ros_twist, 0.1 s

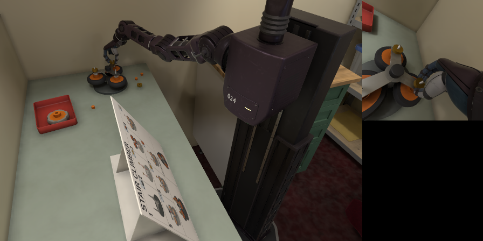R 166 -780 104, 0 0 -100, 57 -82 0, 23, tips 12 20 105, 20 56 105, 6 56 105, -8 34 56, -18 32 50. Base. Camera 629 372 746, -47 -60 -65, -80 61 2

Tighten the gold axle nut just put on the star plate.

twist: {linear: {x: -0.002, y: 0.008, z: -0.002}, angular: {x: 0.05, y: -0.02, z: -1.94}}
gripper: {position: 0.005}
thumb: {thumb_x: 0.004, thumb_y: 0.052, thumb_z: -0.020}
index: {index_x: -0.004, index_y: -0.027, index_z: -0.011}
middle: {middle_x: -0.002, middle_y: -0.026, middle_z: -0.011}
ring: {ring_x: 0.000, ring_y: 0.000, ring_z: -0.010}
little: {little_x: 0.000, little_y: 0.000, little_z: 0.000}
cmd_vel: {linear: {x: 0.000, y: 0.000}, angular: {z: 0.00}}
